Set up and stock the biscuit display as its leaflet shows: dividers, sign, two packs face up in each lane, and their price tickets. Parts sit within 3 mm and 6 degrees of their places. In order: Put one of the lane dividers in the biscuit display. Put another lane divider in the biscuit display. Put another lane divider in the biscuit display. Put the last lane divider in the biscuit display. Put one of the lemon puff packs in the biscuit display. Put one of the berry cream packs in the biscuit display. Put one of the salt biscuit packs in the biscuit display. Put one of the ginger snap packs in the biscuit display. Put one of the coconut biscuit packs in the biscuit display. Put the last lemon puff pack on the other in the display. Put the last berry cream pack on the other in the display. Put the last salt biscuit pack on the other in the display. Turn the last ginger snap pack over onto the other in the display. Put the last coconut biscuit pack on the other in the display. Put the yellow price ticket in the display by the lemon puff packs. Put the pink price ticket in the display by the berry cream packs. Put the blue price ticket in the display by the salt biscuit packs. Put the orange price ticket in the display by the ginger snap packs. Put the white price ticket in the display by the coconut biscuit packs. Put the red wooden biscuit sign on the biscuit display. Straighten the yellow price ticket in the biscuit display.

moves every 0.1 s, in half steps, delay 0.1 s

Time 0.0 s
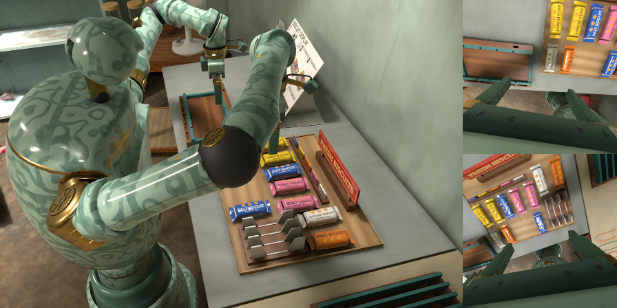C541 R520634418499600500506500400110e497588350 L487650496500600501507501400110e437602548

hold
B499500496
B495502486
R498498499 L498498499 B490504472
B485505458
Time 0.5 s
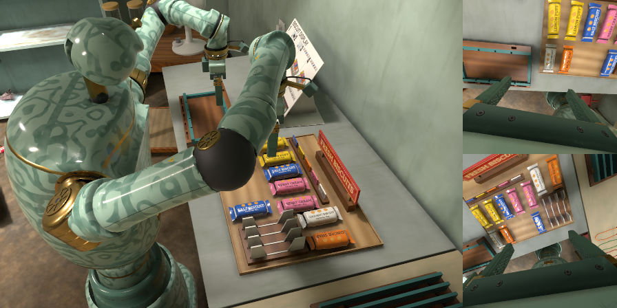C541 R519635415499600500503500400110e495588348 L488650494500600501504501400110e439602548

B481506447
B478508437
B477509431
B475509426
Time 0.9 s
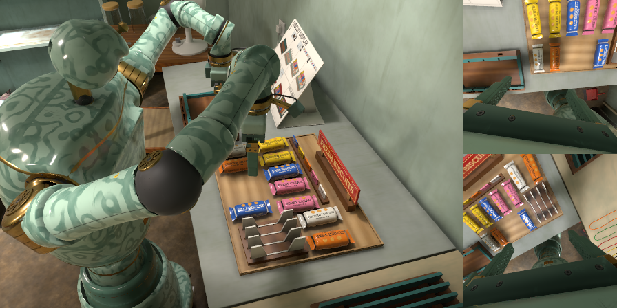C541 R509634399499600500487500401110e476588338 L491650482500600501487501401110e451602543

B475509426
B476509429
B477509435
B480507444
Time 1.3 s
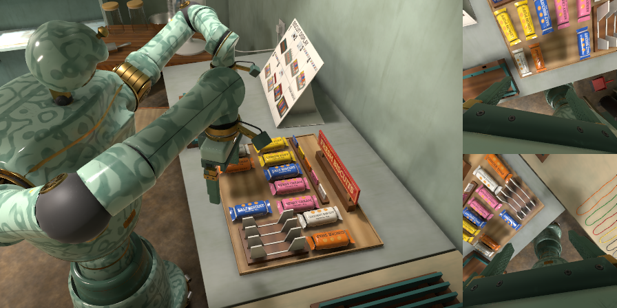C541 R492634380499600501465500406110e447588327 L493650465500600501466501406110e468602534

B484505455
B489504468
B494502481
hold
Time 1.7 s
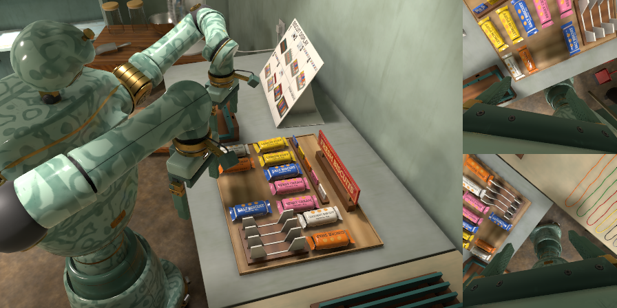C541 R481634372500600501454500411110e427588324 L492650456500600501454501411110e477602526

hold
hold
hold
R481498486 L516512482500492500460e519502482
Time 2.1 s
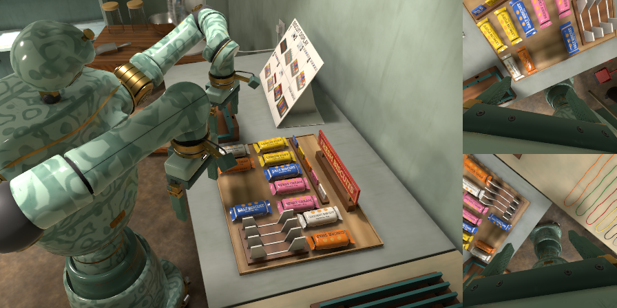C541 R481634371499600501454500411110e426588324 L493650455500600501454501411110e478602525

R461500466 L536526459500482500460
R444500448 L550538437500476500460
R433500440 L558542429498472499460
R427498438 L563546425498468499465
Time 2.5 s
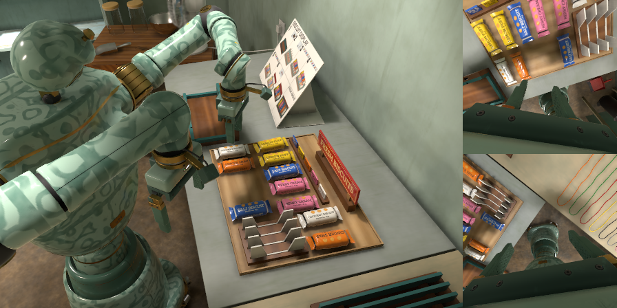C541 R472634363500600501454500411110e420588317 L501656446499600502466501406035e484600517

R425498437 L566548425498468499500
R425500437 L565548423497468498500
R423500435 L565548423497468498500
R423500435 L565548426497468498500
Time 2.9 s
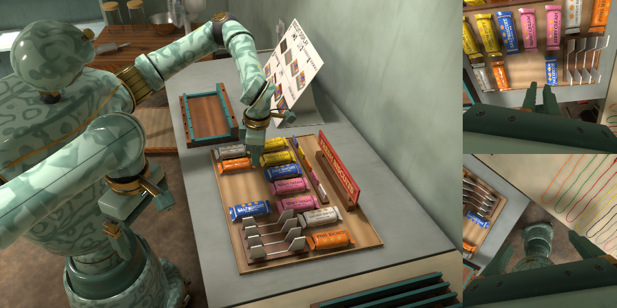C541 R456634349500600501454501411110e404589303 L515667429499600501490501401014e494599499

R425500437 L565550426497468498500
R432500441 L560550430498470499500
R436498445 L554552438498472499500
R450498457 L538548456498482496500
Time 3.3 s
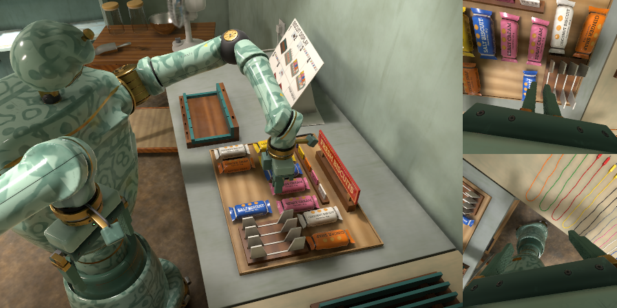C541 R441634336500600501454501411110e385593294 L528678414499600501513501401014e501604480

R462498471 L525542474498490496500
R480500487 L511524488
hold
R500498500
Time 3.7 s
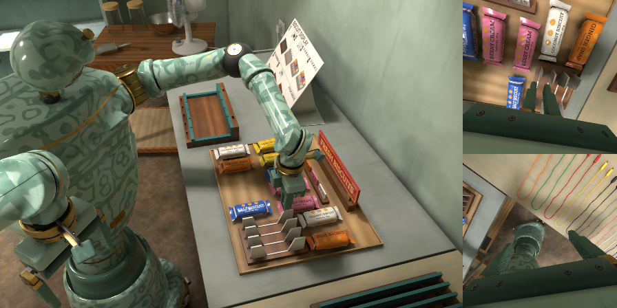C541 R435634330499600501454501411110e375596292 L533685409500600500519500402014e503609471

L502498501
hold
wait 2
R497498500
hold
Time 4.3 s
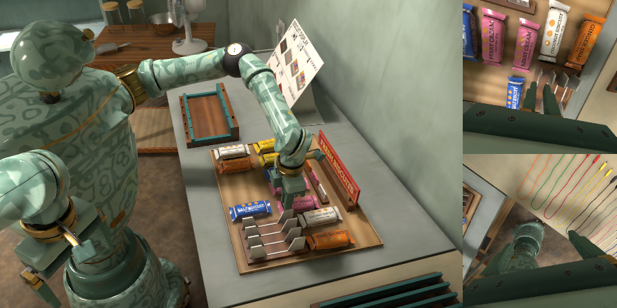C541 R435634330499600501454500411110e375595292 L533685409500600500519500402014e503609471

hold
hold
L503520502
L506542502503498500500
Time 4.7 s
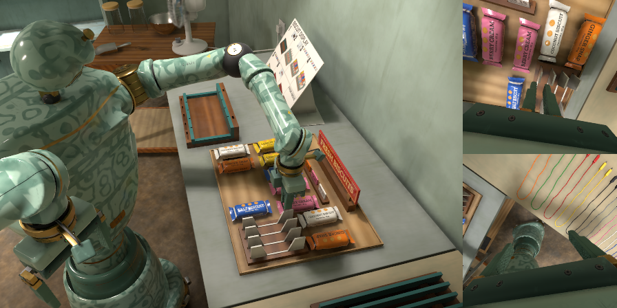C541 R434634330499600501454500411110e375595292 L533685409500600500519500402014e503609472

R499500502 L504550501
L500544500500500500500
L499534502
L499522502
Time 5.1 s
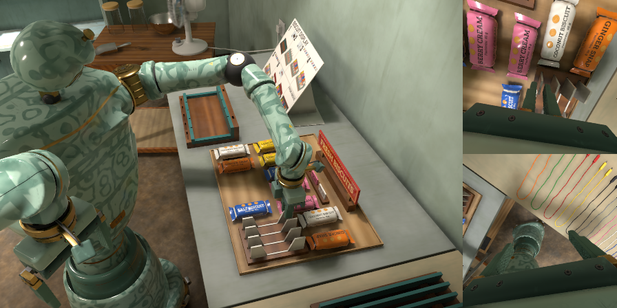C541 R434634330499600501454500411110e375596292 L534696409500600501520501402014e504615470

L500512500
hold
hold
L497498500
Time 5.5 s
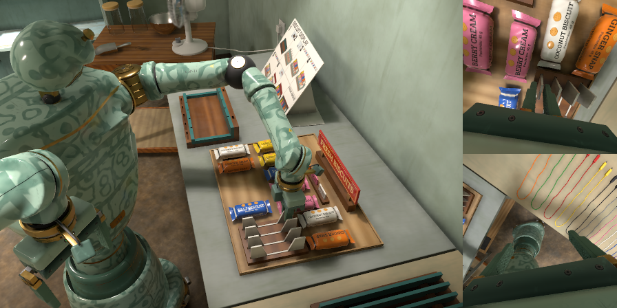C541 R434634330499600501454500411110e375596292 L534698409500600501520501402014e504617469

L497498500500500500486
hold
hold
hold
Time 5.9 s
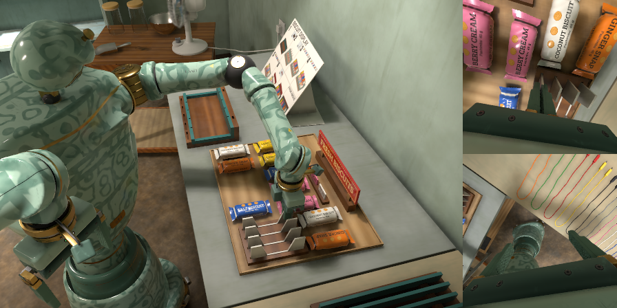C541 R434634330499600501454500411110e375596292 L534698409500600501520501402003e504617469

hold
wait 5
L499468502
L499438502
L494416511e491448518
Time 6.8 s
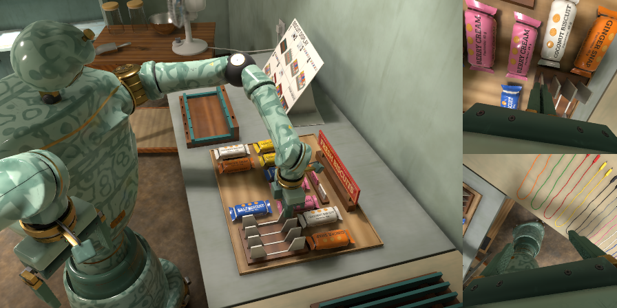C541 R435634330499600501454500411110e375596292 L534693409500600501520501402003e504616470

L488410526
L482424554
L472448581
L467474598
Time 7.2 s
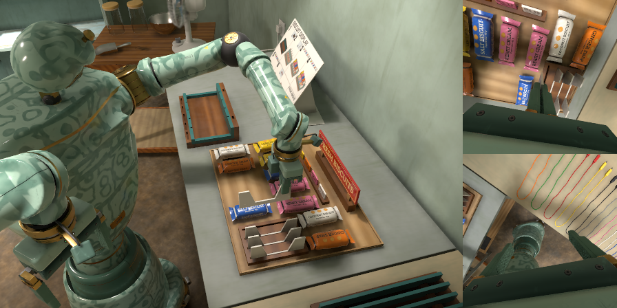C541 R434634330499600501454501411110e375596292 L531677417501600500520500402003e501605478

L465490604
L463498602
L462500604e461530608
L464500605
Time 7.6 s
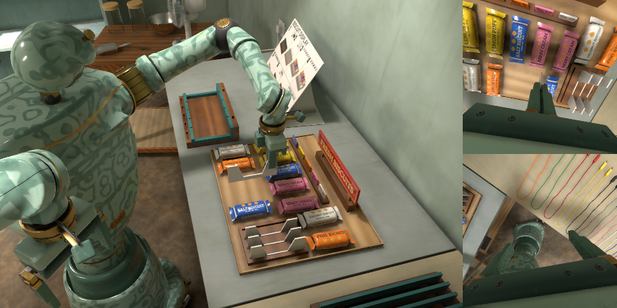C541 R434634330499600501454501411110e375596292 L523675439501600500520500402003e495604501

L465500606
L465500604e441548593
L463500602e434560588
L464502605
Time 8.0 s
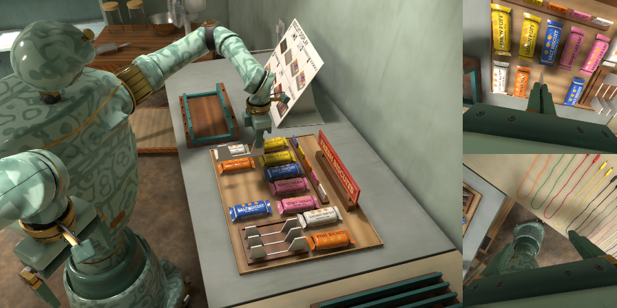C541 R434634330499600501454501411110e375596292 L516675461500600500520500402003e484613523

L464502605
L464500605
L465500604
L464500605e412572537
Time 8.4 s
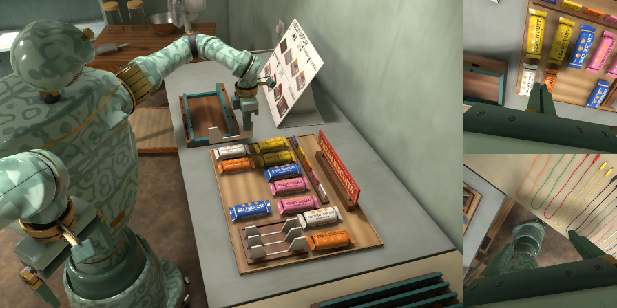C541 R434634331499600501454501411110e375596292 L508675484500600500520500402003e466627539

L462502604
L465502604
L464500605502500501500e410520520
L465500604e411498519
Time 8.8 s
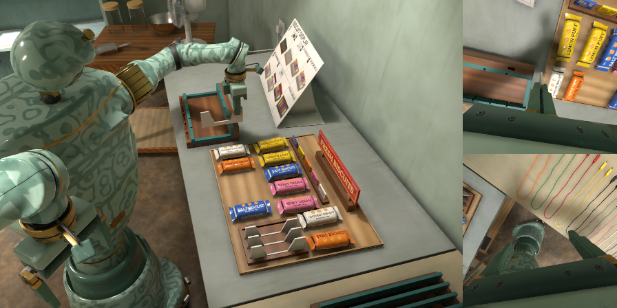C541 R434634331499600501454501411110e375596292 L500675506500600499519499402003e446641545

L464500605e415490514
L465500604e421492509
L465500604503500500500e432488504
L464498605
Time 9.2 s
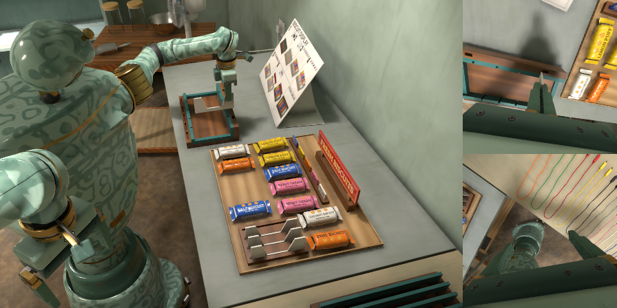C541 R434634331499600501454500411110e375595292 L493675528500600499519499402003e428641548

L464498605e448498496
L463500607
L465502604e468498496
L466508599e475500496
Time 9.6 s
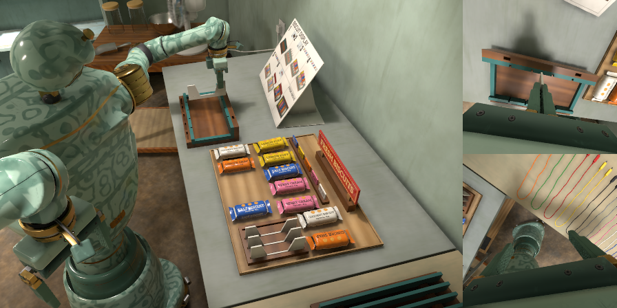C541 R434634331499600501454500411110e375596292 L485675550500600499519499402003e416640548

L470516587e484514495
L478526563e493526492
L487530538e496530492
L494518515
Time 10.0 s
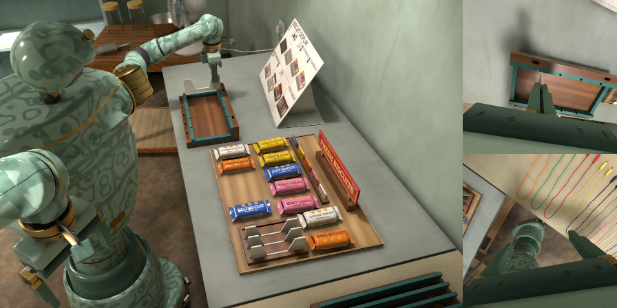C541 R434634331499600501454500411110e375596292 L479679566500600499519499402003e413643546

L496504505
L499500502
hold
L500500500
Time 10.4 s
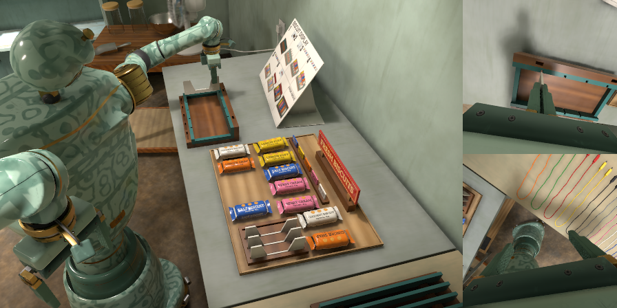C541 R434634331499600501454500411110e375596292 L479681567500600500520500402003e413646546

L498504499
L497508498500500503500
L497510500
L499510502
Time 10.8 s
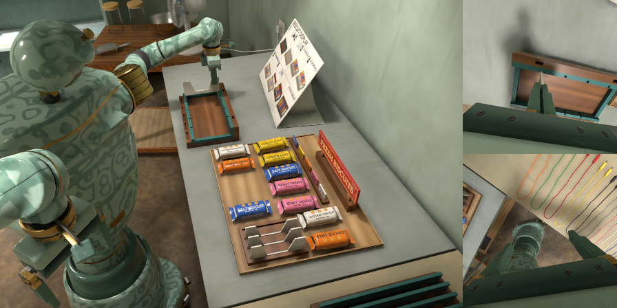C541 R434634331499600501454500411110e375596292 L479682567499600500519500402003e413646546

L500510500
L500510500
L500510500
L500510500
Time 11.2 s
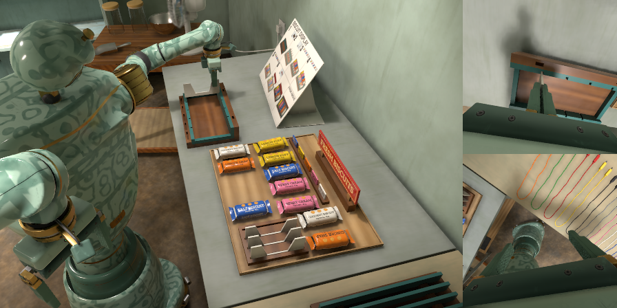C541 R434634331499600501454500411110e375596292 L479685567498600500519500402003e413647545

L500510500
L500510500
L500510500e502520494
L500512500e502520494
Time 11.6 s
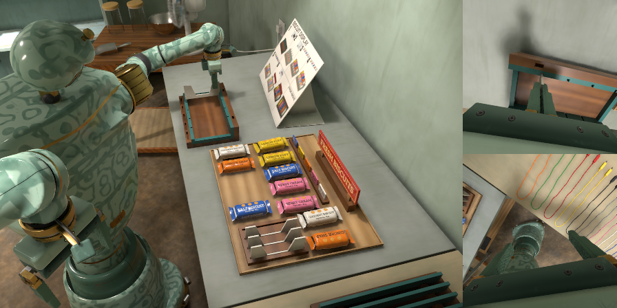C541 R434634331499600501454500411110e375596292 L479687567498600500519500402003e413649545

L500512500e500508497
L499510502e500506497
L499510502
L500510500
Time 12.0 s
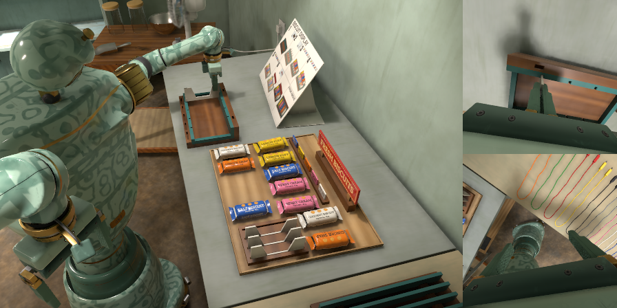C541 R434634331499600501454500411110e375595292 L479690567498600500519500402003e413652544

L500510500
L500510500
L499510502
L499510502
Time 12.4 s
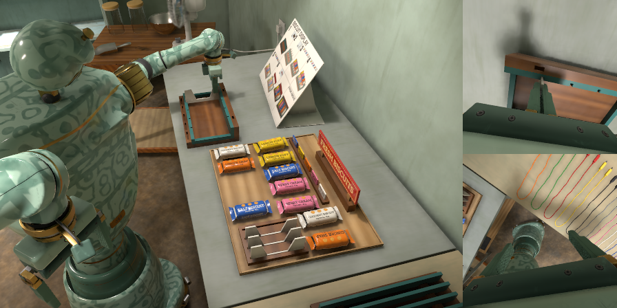C541 R434634331499600501454500411110e375595292 L479692567498600500519500402003e414653544

L499510502
L499512502
L499512502
L499510502
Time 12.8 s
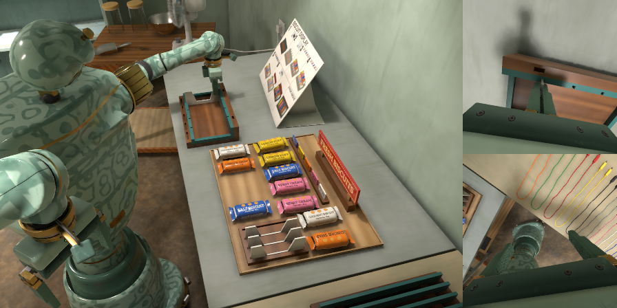C541 R434634330499600501454500411110e375595292 L479695567498600500519500402003e414655543

L499508502
hold
hold
L499502502500500500511
